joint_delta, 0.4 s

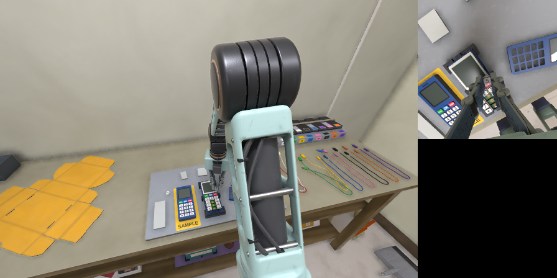R joints -6 22 -14 117 8 41 9, 452 -40 81, 1 0 -100, -36 -93 0, 15. Torso joints 387. Base. Camera 5 113 659, 79 -21 -57, -25 -97 0

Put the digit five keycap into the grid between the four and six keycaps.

R497457547585469461372496
